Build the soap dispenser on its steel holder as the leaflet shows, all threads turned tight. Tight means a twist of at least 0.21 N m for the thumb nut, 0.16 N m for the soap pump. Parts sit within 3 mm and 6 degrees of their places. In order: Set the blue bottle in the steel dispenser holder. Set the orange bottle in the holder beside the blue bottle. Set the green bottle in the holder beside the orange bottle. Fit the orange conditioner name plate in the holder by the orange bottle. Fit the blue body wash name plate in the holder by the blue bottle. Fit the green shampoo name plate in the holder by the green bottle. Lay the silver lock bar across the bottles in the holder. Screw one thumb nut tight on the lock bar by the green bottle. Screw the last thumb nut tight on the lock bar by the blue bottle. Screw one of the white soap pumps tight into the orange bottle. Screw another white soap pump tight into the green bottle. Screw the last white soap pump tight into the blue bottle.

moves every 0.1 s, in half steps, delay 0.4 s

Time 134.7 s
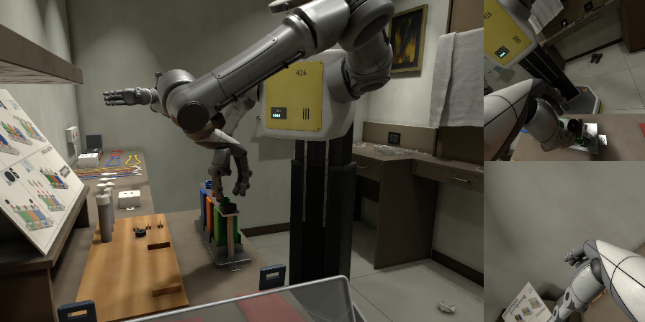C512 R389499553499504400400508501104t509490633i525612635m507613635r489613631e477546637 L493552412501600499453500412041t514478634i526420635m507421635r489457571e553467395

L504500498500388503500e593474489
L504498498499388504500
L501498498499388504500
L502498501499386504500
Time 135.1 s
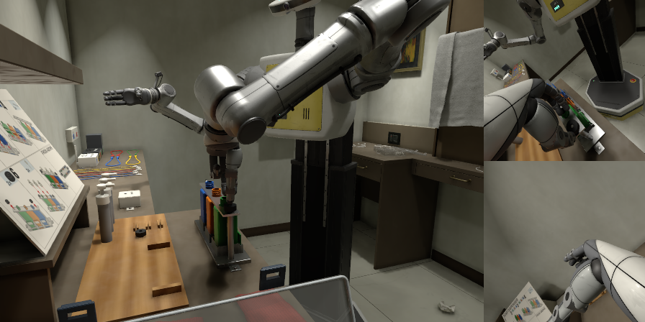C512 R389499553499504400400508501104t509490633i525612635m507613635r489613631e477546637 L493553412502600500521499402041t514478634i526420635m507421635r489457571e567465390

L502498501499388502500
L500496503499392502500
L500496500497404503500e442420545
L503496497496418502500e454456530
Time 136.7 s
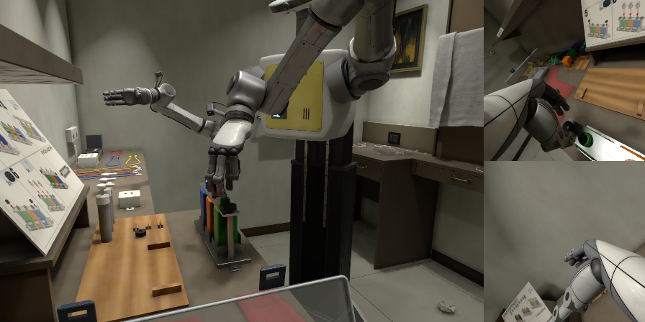C512 R389499552499504400400508501104t509490633i525612635m507613635r489613631e477546637 L486549415499600501525499597041t514478634i526420635m507421635r489457571e554445402

L412516546499476502500e404536566
L413524548499476502500e408548567
L415530546499476502500e413558570
L416538545499476502500e419566573
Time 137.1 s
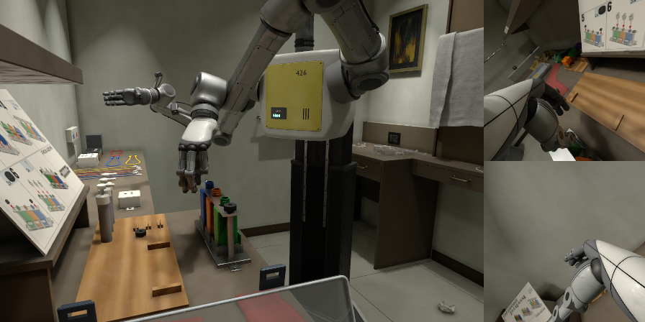C512 R388499552499504400400508501104t509490633i525612635m507613635r489613631e477546637 L469550423500600501510499600041t514478634i526420635m507421635r489457571e537448410

L420544543499476502500e426572576
L427554541499474502500
L437564536499476502500
L457564524499480502500
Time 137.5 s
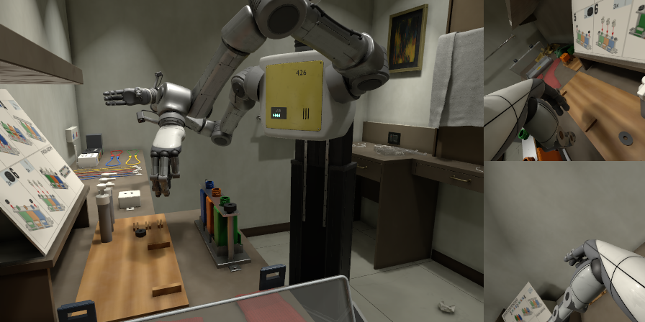C512 R388499553499504400400508501104t509490633i525612635m507613635r489613631e477546637 L450556433500600500492500600041t514478634i526420635m507421635r489457571e519456424

L477556512500484503500e479586532
L493534502e495562509
L501514498499496502500
L503500500499500502500
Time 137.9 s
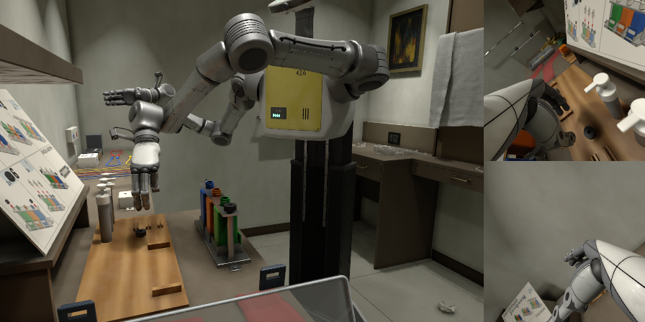C512 R388499553499504400400508501104t509490633i525612635m507613635r489613631e477545637 L435568441501600500474500597041t514478634i526420635m507421635r489457571e505473439

hold
L503500500
L503522497499500502500e500538500
L503546497e504570498
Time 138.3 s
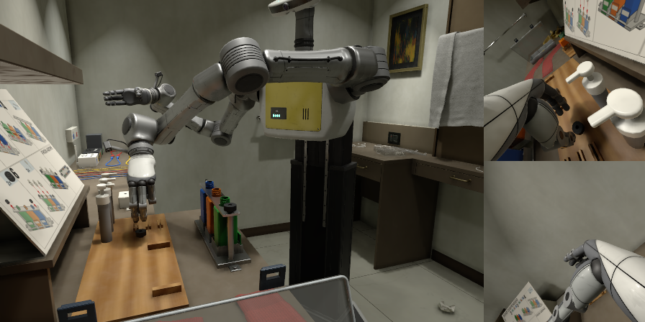C512 R389499552499504400400508501104t509490633i525612635m507613635r489613631e477546637 L433575442501600500468500595041t514478634i526420635m507421635r489457571e502485443

L503558500e510580501
L503552500e509572505
L504532501
hold
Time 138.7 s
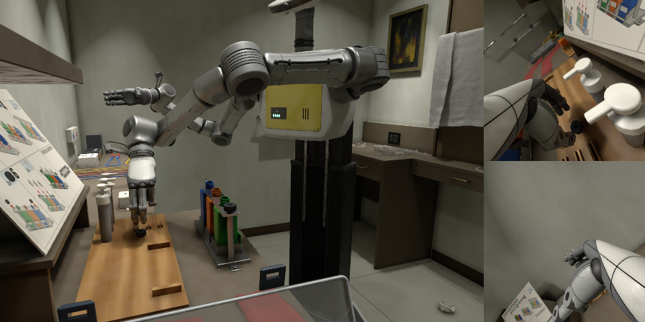C512 R389499553499504400400508501104t509490633i525612635m507613635r489613631e477546637 L433577442500600500468500595041t514478634i526420635m507421635r489457571e502487443

L503498500
hold
Lt500498500i500501500m500501500
Lt501495500i500504500m500505500
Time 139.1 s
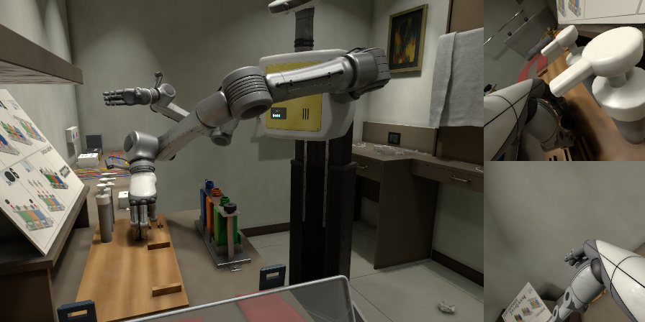C512 R388499552499504400400508501104t509490633i525612635m507613635r489613631e477546637 L433587442500600500468500595041t514478634i526420635m507421635r489457571e504501443

Lt501491500i500507500m500508500
Lt502490500i500510500m500510500
Lt501492500i500510500m500505500
Lt500497500i500504500m500505500
Lt500500499i499500500m500501500
Lt500495498i499501499m500503499r500500499
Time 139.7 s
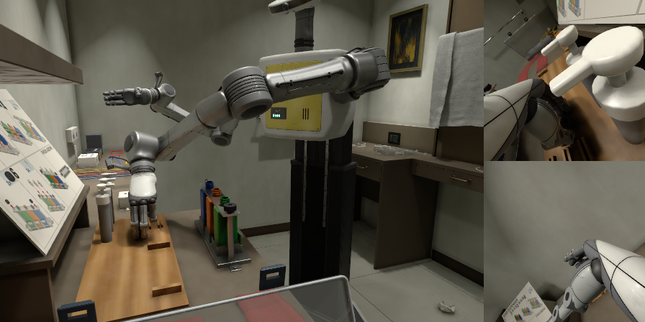C512 R388499553499504400400508501104t509490633i525612635m507613635r489613631e477546637 L433587442500600500468500595032t515473634i526424635m507425635r489457571e504501443

Lt501489497i499504499m499505498r500500497
Lt500492498m499504498
Lt500493498r500500497
Lt500493499r500500497
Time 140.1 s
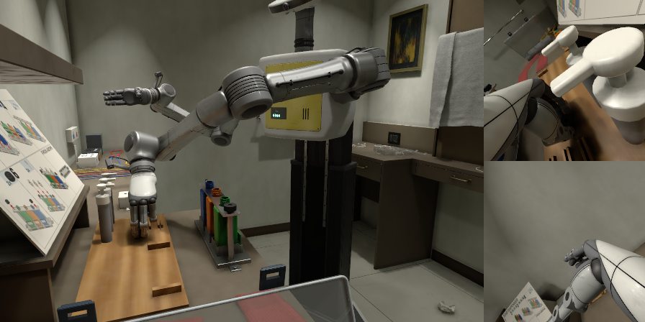C512 R388499553499504400400508501104t509490633i525612635m507613635r489613631e477546637 L433586442500600500468500595022t515469634i526430636m507431636r489457571e504501443

Lt500493499r500500497
Lt500493499r500500497
Lt500492498r500499497
L503496500t500492498r500499497
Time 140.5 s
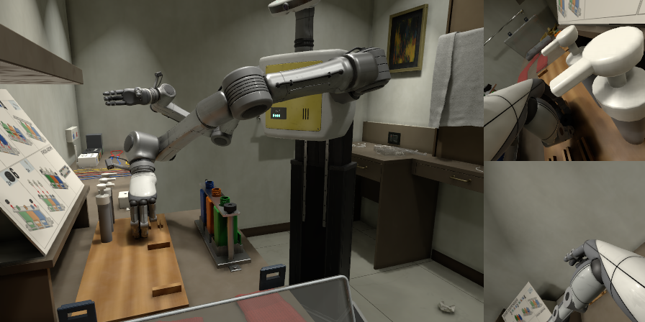C512 R388499553499504400400508501104t509490633i525612635m507613635r489613631e477546637 L433587442500600500468500595020t516467633i526430635m506432635r489457567e504501443

L503480500500502500500t500492498e505500494
L504458501500506500500t500493498r500499498
L513436506500516500500t500493498
L524424512500528500500t500492498i499505499r500499499
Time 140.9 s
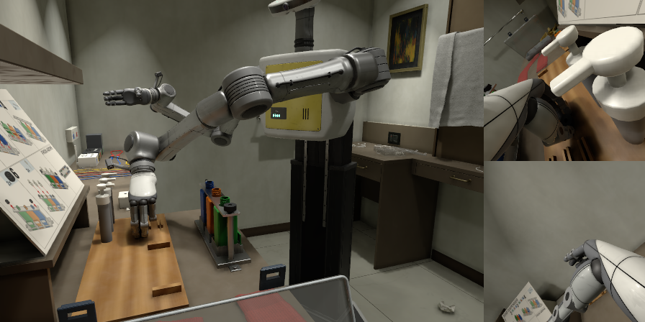C512 R388499553499504400400508501104t509490633i525612635m507613635r489613631e477546637 L433587442500600500468500595020t516468634i526431635m506432635r489456563e504501443

L537420521500536500500t500491498r499498499
L549424528500538500500t500490497m500505498
L559432536501538498500t500489497i499506498e533430452
L565438538501538498500t499489497
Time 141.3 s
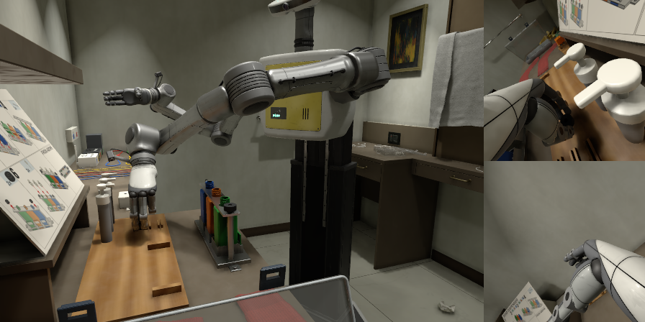C512 R388499553499504400400508501104t509490633i525612635m507613635r489613631e477546637 L434577443500600499476500597020t516467634i526431635m506432635r489455561e507493435

L568444541501538498500t499488497i499507498m500506499
L571448543501538498500t499488497
L575458544501538498500t499488497
L578464544501538498500t499488497
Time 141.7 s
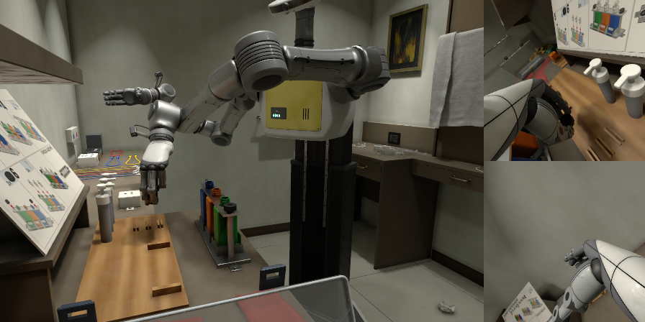C512 R389499552499504400400508501104t509490633i525612635m507613635r489613631e477546637 L443564448499600499499501600020t516467634i525431636m506432635r488453560e512482426

L579472545500538497500t499488496e523464482
L578482547500536497500t499488496
L565500541501532498500t499488496
L548516527503524497500t499488497m500506497
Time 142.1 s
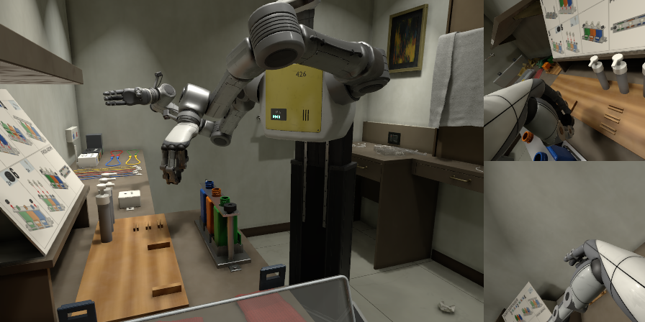C512 R389499553499504400400508501104t509490633i525612635m507613635r489613631e476546638 L458553457499600500530501596019t516467634i525431635m506432636r488453560e521471417

L525516513501514498500t499488497
Lt498488497
L503500503t499488497m500505498
L503498503501500498500t498488496
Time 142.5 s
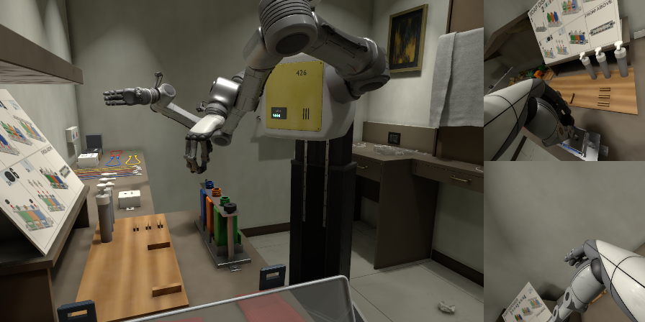C512 R389499553499504400400508501104t509490633i525612635m507613635r489613631e477546637 L472551466499600500552501586019t516467634i525431635m506432636r488453560e524468414

L504498501t498488496
Lt498488496
Lt498488497
Lt498488497
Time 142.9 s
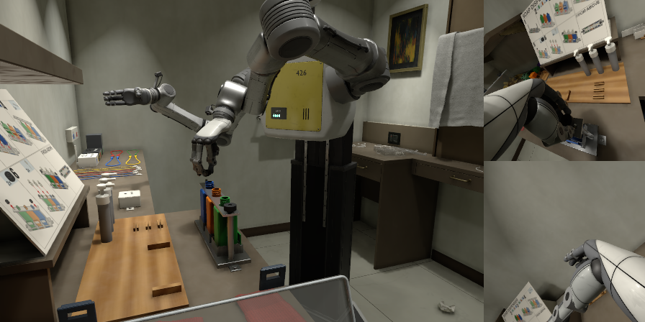C512 R388499553499504400400508501104t509490633i525612635m507613635r489613631e477546637 L474552467500600500555500583019t516468634i525431635m506433635r488453560e524469414

L503502500t498488497
L500510500499500502500t498488497
L500518500t498488497
L501520498t498488497
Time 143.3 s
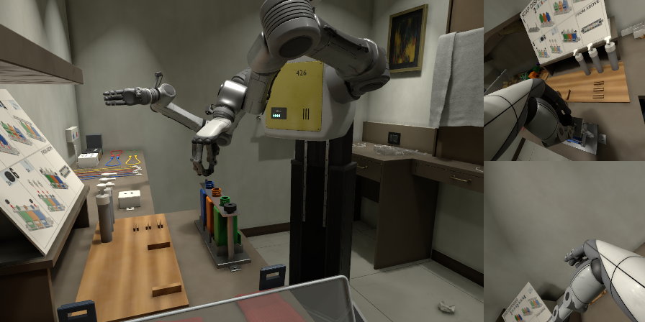C512 R388499552499504400400508501104t509490633i525612635m507613635r489613631e477546637 L474552467500600500555500583019t516467634i525431635m506432635r488453560e524469414

L503516500t498488496
Lt497488496
Lt497488496
Lt497488497
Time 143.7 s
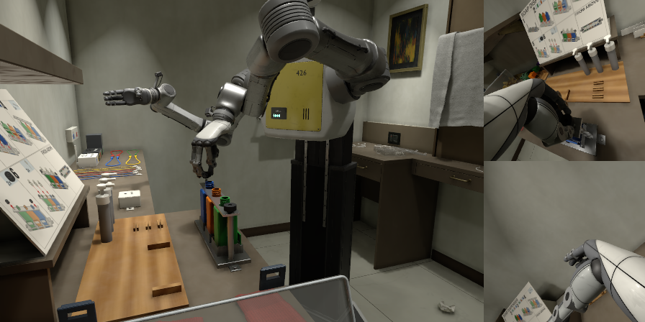C512 R388499553499504400400508501104t509490633i525612635m507613635r489613631e477546637 L474555467500600500555500583019t516468634i525431635m506432635r488453560e523471414

Lt497488497
Lt498480494i499510497m500509497r501501501
L503502500t500468487i498516494m500514493
L503504500t501466486i497518494m500516493
